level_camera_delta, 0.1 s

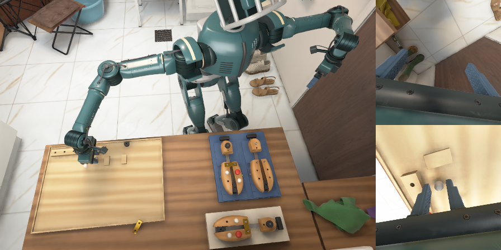R -410 958 329, 0 100 0, 6 1 -100, 29. L 607 775 659, -1 100 1, 67 0 75, 110. Base. Camera 1756, 1 89 46, 100 -2 0

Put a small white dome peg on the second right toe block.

R500502500500500500500 B500500500
